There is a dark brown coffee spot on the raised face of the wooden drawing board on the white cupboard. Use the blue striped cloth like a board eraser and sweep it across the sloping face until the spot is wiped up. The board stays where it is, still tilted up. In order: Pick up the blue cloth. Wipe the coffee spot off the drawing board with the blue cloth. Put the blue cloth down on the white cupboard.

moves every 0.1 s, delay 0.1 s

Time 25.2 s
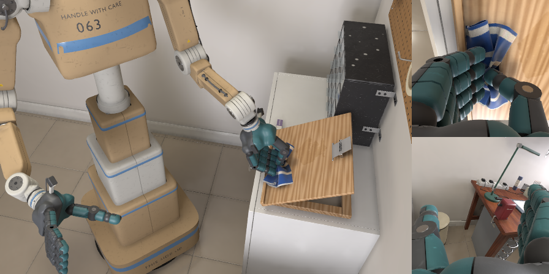C545 R420739393581509443447471420157t500404681i543593684m514593684r486593684l457593684e333706502 L559762478548587489585451480000t500520678i543498683m514498683r486498683l457498683e488708557

L508499535
L508499535
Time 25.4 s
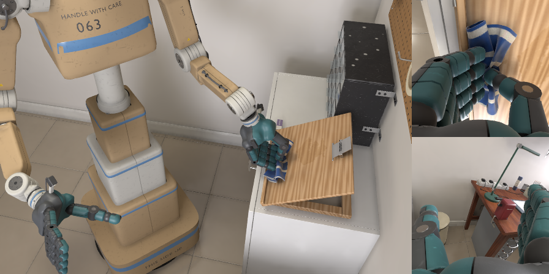C545 R420739393581509443447471420157t500404681i543593684m514593684r486593684l457593684e333706502 L560762485548587489585451480000t500520678i543498683m514498683r486498683l457498683e487709563

L508499534
L508499535
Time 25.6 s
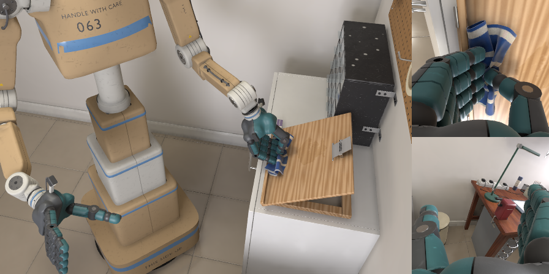C545 R420739393581509443447471420157t500404681i543593684m514593684r486593684l457593684e333706502 L562762492548587489585451480000t500520678i543498683m514498683r486498683l457498683e489709570

L508499535
L507497534
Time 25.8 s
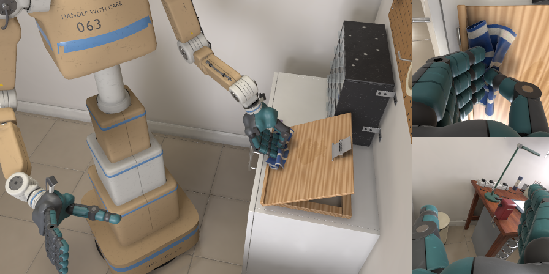C545 R420739393581509443447471420157t500404681i543593684m514593684r486593684l457593684e333706502 L564762499548587489585451480000t500520678i543498683m514498683r486498683l457498683e490709577

L503483528
L499467520
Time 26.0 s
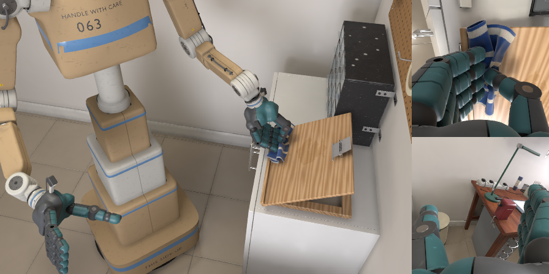C545 R420739393581509443447471420157t500404681i543593684m514593684r486593684l457593684e333706502 L565761506548587489585451480000t500520678i543498683m514498683r486498683l457498683e492708584

L497459516
R499499500 L497460516
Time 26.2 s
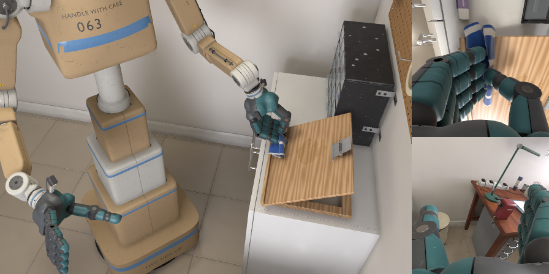C545 R420739393581509443447471420157t500404681i543593684m514593684r486593684l457593684e333706502 L565753510548587488585451480000t500520678i543498683m514498683r486498683l457498683e494706589

L500467522501499501500
L505475530502498502500
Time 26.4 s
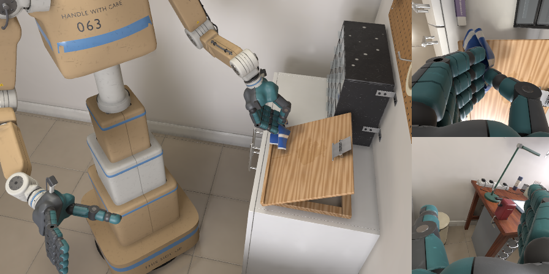C545 R420739393581509443447471420157t500404681i543593684m514593684r486593684l457593684e333706502 L564745514548587488585451480000t500520678i543498683m514498683r486498683l457498683e497704594

L510485538502498503500
L513491543502498504500
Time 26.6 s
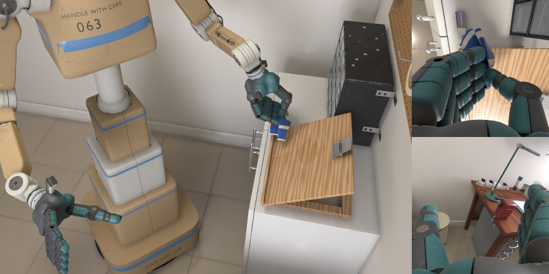C545 R420739393581509443447471420157t500404681i543593684m514593684r486593684l457593684e333706502 L566741521547588490586453480000t500520678i543498683m514498683r486498683l457498683e503700601

L515493545503498504500
L514493545503498504500
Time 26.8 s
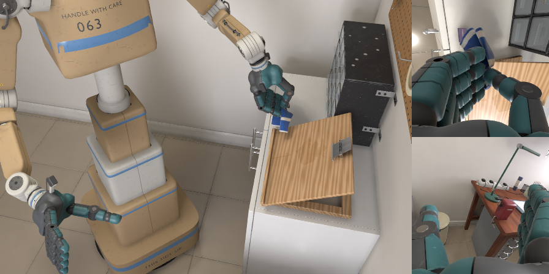C545 R420739393581509443447471420157t500404681i543593684m514593684r486593684l457593684e333706502 L569740530544590492587455481000t500520678i543498683m514498683r486498683l457498683e510691611

L514493545503498504500
L513493542502499504500
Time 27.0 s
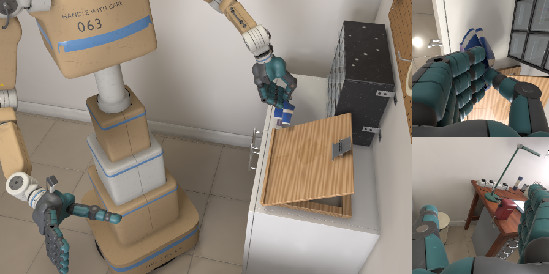C545 R420739393581509443447471420157t500404681i543593684m514593684r486593684l457593684e333706502 L572739540541591495589459481000t500520678i543498683m514498683r486498683l457498683e517680620

L508494527
L501496510501500501500
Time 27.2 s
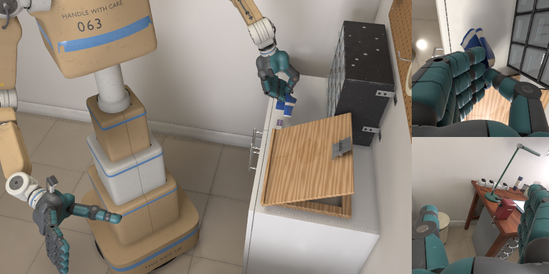C545 R420739393581509443447471420157t500404681i543593684m514593684r486593684l457593684e333706502 L575738548539592497590461481000t500520678i543498683m514498683r486498683l457498683e522667627

L498498501
hold
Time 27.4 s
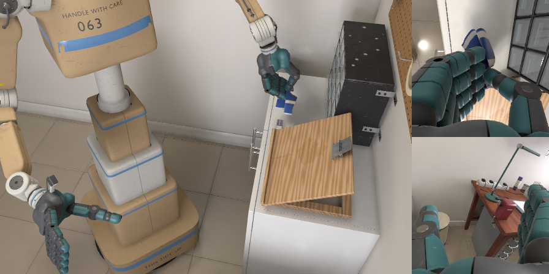C545 R420739393581509443447471420157t500404681i543593684m514593684r486593684l457593684e333706501 L575738549538592497590462481000t500520678i543498683m514498683r486498683l457498683e524663629

hold
hold
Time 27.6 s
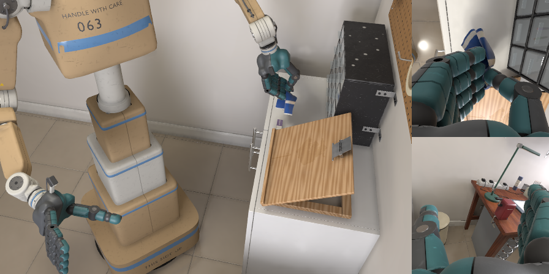C545 R420739393581509443447471420157t500404681i543593684m514593684r486593684l457593684e333706501 L575738549538592497590462480000t500520678i543498683m514498683r486498683l457498683e524664628

L499498502
L499499502
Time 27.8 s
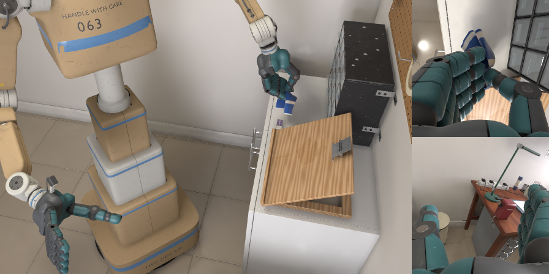C545 R420739393581509443447471420157t500404681i543593684m514593684r486593684l457593684e333706502 L575738549538592497590462481000t500520678i543498683m514498683r486498683l457498683e524664629

hold
hold
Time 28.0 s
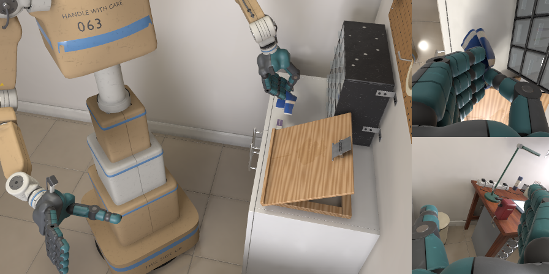C545 R420739393581509443447471420157t500404681i543593684m514593684r486593684l457593684e333706502 L575739549538592497590462480000t500520678i543498683m514498683r486498683l457498683e524664629

hold
hold
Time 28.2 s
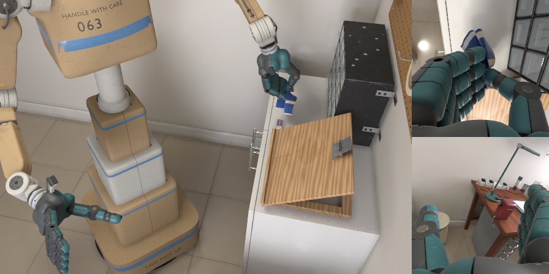C545 R420739393581509443447471420157t500404681i543593684m514593684r486593684l457593684e333706502 L575739549538592497590462480000t500520678i543498683m514498683r486498683l457498683e523664629

hold
hold
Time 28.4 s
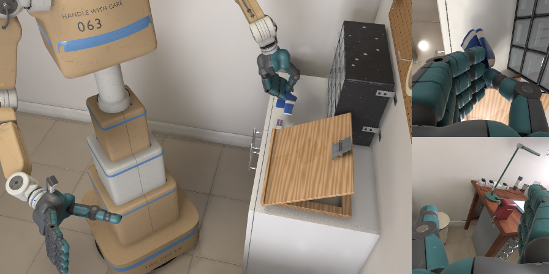C545 R420739393581509443447471420157t500404681i543593684m514593684r486593684l457593684e333706502 L575739549538592497590462480000t500520678i543498683m514498683r486498683l457498683e523664629

hold
hold
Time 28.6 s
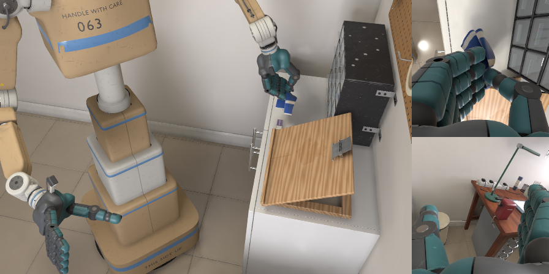C545 R420739393581509443447471420157t500404681i543593684m514593684r486593684l457593684e333706502 L575739549538592497590462480000t500520678i543498683m514498683r486498683l457498683e523664629

hold
hold
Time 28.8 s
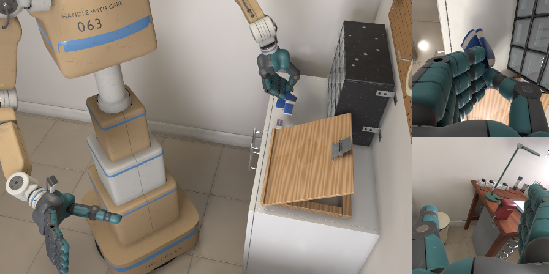C545 R420739393581509443447471420157t500404681i543593684m514593684r486593684l457593684e333706502 L575739549538592497590462480000t500520678i543498683m514498683r486498683l457498683e523664629

hold
hold
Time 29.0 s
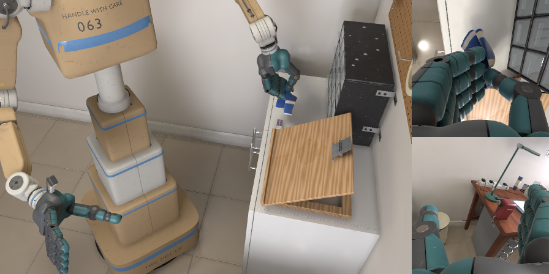C545 R420739393581509443447471420157t500404681i543593684m514593684r486593684l457593684e333706502 L575739549538592497590462480000t500520678i543498683m514498683r486498683l457498683e523664629

L513503516500499500500
L526509532501499501500
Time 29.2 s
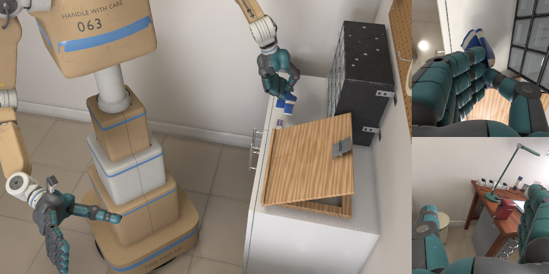C545 R420739393581509443447471420157t500404681i543593684m514593684r486593684l457593684e333706502 L575739550538592497590462481000t500520678i543498683m514498683r486498683l457498683e523664629

L532512540501499502500
L531511539501499502500
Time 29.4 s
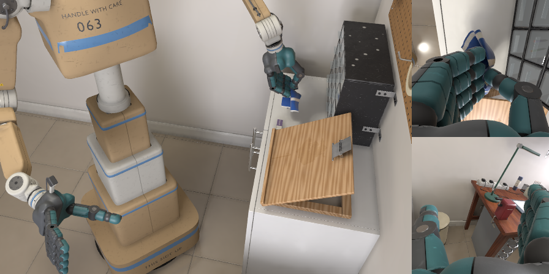C545 R420739393581509443447471420157t500404681i543593684m514593684r486593684l457593684e333706502 L582742558537593499591464481000t500520678i543498683m514498683r486498683l457498683e525658631

L529512537501500502500
L526514533501500501500
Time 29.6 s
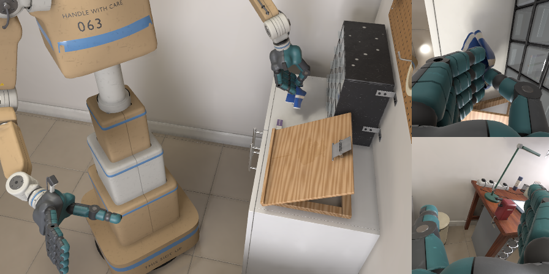C545 R420739393581509443447471420157t500404681i543593684m514593684r486593684l457593684e333706502 L590745566535594500592465481000t500520678i543498683m514498683r486498683l457498683e526653632

L518520523
L510527514
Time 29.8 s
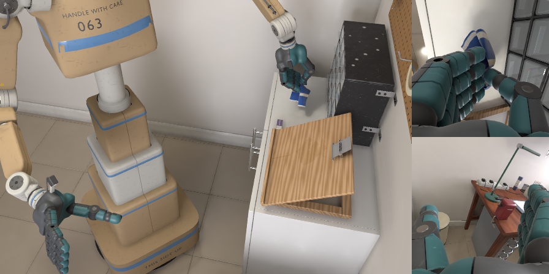C545 R420739393581509443447471420157t500404681i543593684m514593684r486593684l457593684e333706501 L595749573534594500592467481000t500520678i543498683m514498683r486498683l457498683e527652633

L504532508501500500500
L502534506
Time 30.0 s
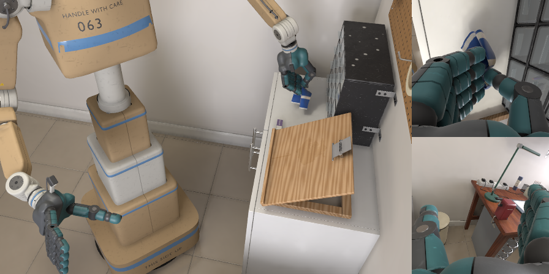C545 R420739393581509443447471420157t500404681i543593684m514593684r486593684l457593684e333706501 L598756575534594500592467481000t500520678i543498683m514498683r486498683l457498683e525658631

L502535504
L502532504
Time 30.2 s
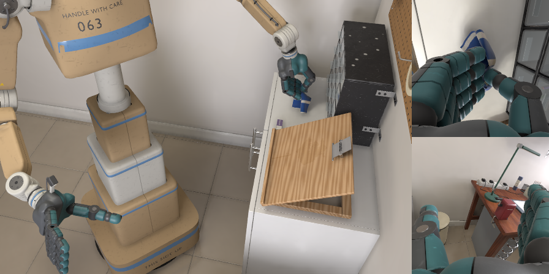C545 R420739393581509443447471420157t500404681i543593684m514593684r486593684l457593684e333706501 L599764576533594501593467481000t500520678i543498683m514498683r486498683l457498683e522665629

L500519502
L498506500
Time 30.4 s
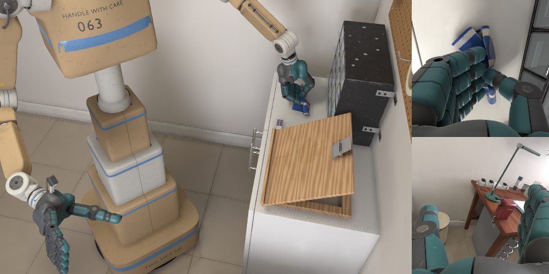C545 R420739393581509443447471420157t500404681i543593684m514593684r486593684l457593684e333706501 L599771577533594501593467481000t500520678i543498683m514498683r486498683l457498683e520672625

hold
hold
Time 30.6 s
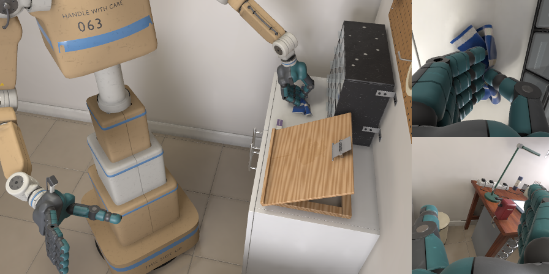C545 R420739393581509443447471420157t500404681i543593684m514593684r486593684l457593684e333706501 L599771577534594501592467481000t500520678i543498683m514498683r486498683l457498683e519673625

hold
hold
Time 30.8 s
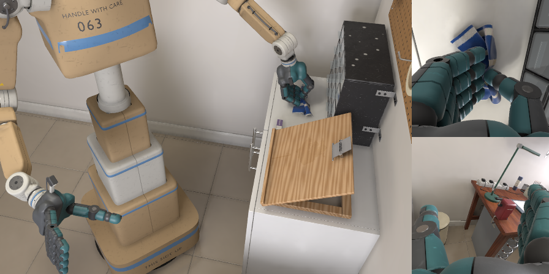C545 R420739393581509443447471420157t500404681i543593684m514593684r486593684l457593684e333706501 L599771577534594501592467481000t500520678i543498683m514498683r486498683l457498683e519673625

hold
L499497499
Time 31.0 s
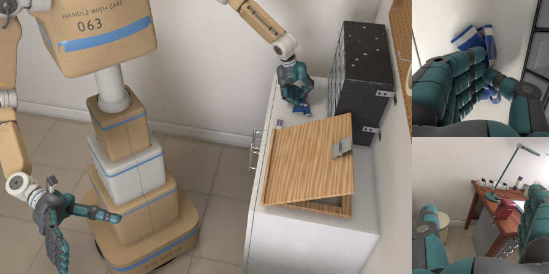C545 R420739393581509443447471420157t500404681i543593684m514593684r486593684l457593684e333706501 L599771577534594501592467481000t500520678i543498683m514498683r486498683l457498683e519674625

hold
hold
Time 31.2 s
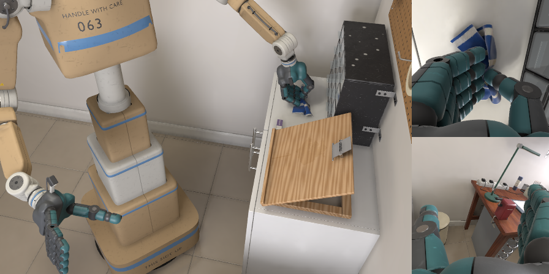C545 R420739393581509443447471420157t500404681i543593684m514593684r486593684l457593684e333706501 L599771576534594501592467481000t500520678i543498683m514498683r486498683l457498683e519674625

hold
Lt500481492i500506496m500506496r500506496l500506496
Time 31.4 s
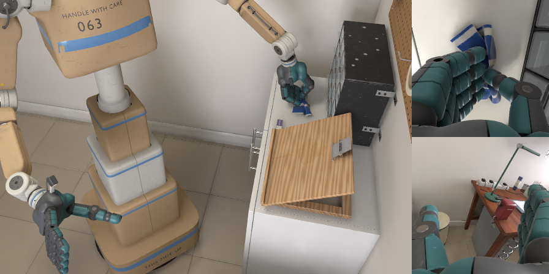C545 R420739393581509443447471420157t500404681i543593684m514593684r486593684l457593684e333706501 L599771576534594501592467481000t500520678i543498683m514498683r486498683l457498683e519674625

Lt500494498i500492500m500492500r500492500l500492500
Lt500509501i500483500m500483500r500483500l500483500
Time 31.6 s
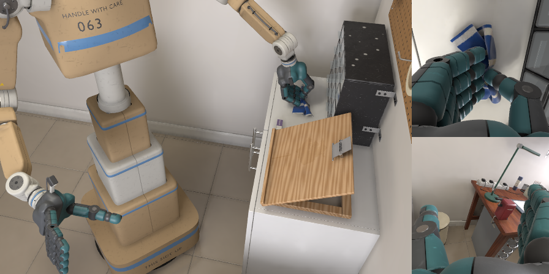C545 R420739393581509443447471420157t500404681i543593684m514593684r486593684l457593684e333706501 L599771576534594501592467481000t500520678i543497682m514497683r486497683l457497682e519674625

Lt500515503i500478501m500478501r500478501l500478501
Lt500518503m500481500r500481500
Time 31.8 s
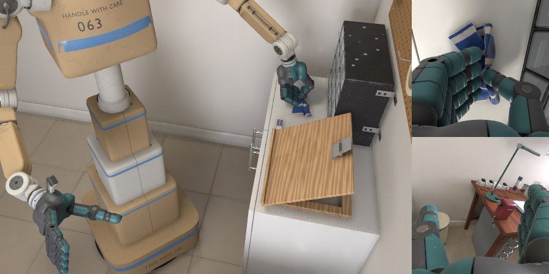C545 R420739393581509443447471420157t500404681i543593684m514593684r486593684l457593684e333706501 L599771576534594501592467481007t500520678i543488683m514488683r486488683l457488683e519674625

Lt500512502i500485501m500484501r500484501l500485501
Lt500506501m500491500r500491500
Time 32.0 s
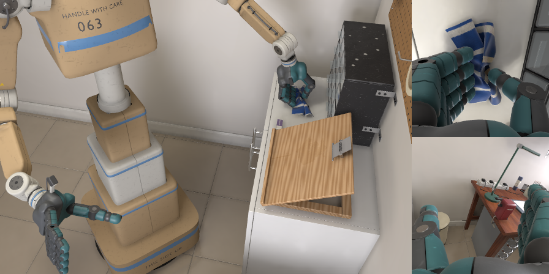C545 R420739393581509443447471420157t500404681i543593684m514593684r486593684l457593684e333706501 L599771576534594501592467481029t500530680i543476683m514476683r486476683l457476683e519674625

hold
Lm500498500r500498500
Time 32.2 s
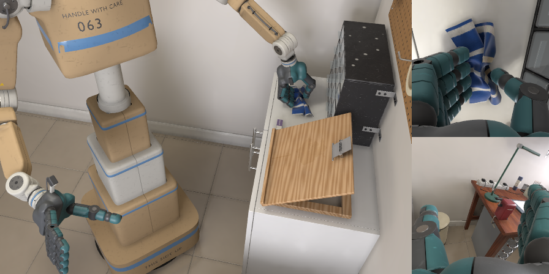C545 R420739393581509443447471420157t500404681i543593684m514593684r486593684l457593684e333706501 L599771576534594501592467481037t500533680i543470684m514470684r486470684l457470684e519674625

Ll500498500
hold
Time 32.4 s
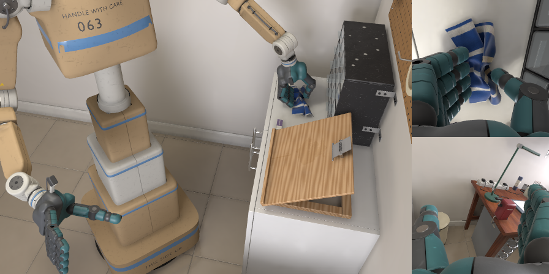C545 R420739393581509443447471420157t500404681i543593684m514593684r486593684l457593684e333706501 L599771576534594501592467481038t500534680i543470684m514470684r486470684l457470684e519673625

L499496501
L499493501
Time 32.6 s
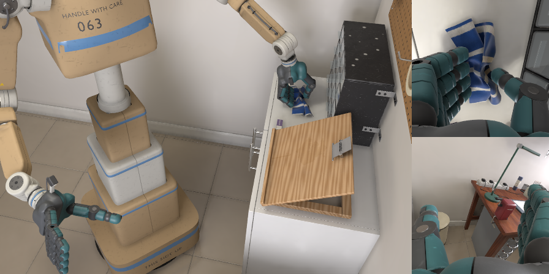C545 R420739393581509443447471420157t500404681i543593684m514593684r486593684l457593684e333706501 L599771576534594501592467481039t500534680i543469684m514469684r486469684l457469684e519673625

L499490500l500499500
L499484499
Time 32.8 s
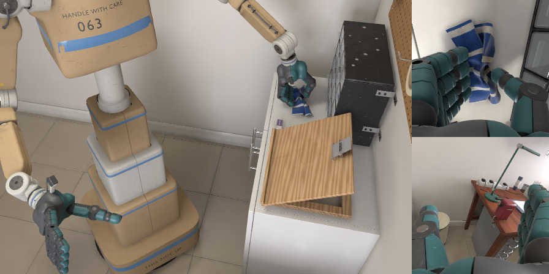C545 R420739393581509443447471420157t500404681i543593684m514593684r486593684l457593684e333706501 L599770577534594501592467481039t500534680i543469684m514469684r486469684l457469684e520673625

L499477500
L499471501
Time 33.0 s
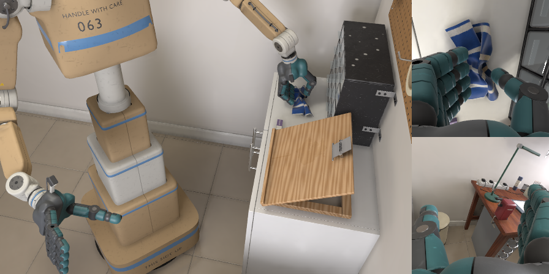C545 R420739393581509443447471420157t500404681i543593684m514593684r486593684l457593684e333706501 L599766576534594501592466481039t500534680i543469684m514469684r486469684l457469684e520671626

L499467500
L500466500
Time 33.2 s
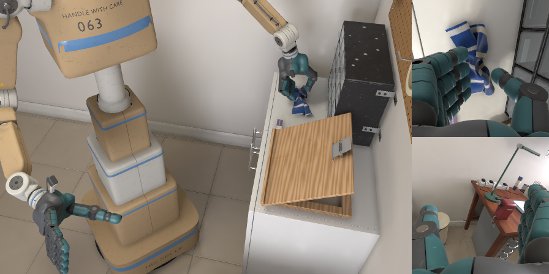C545 R420739393581509443447471420157t500404681i543593684m514593684r486593684l457593684e333706501 L599760576534594501592466481039t500534680i543469684m514469684r486469684l457469684e522665629

L500467500
L499475500
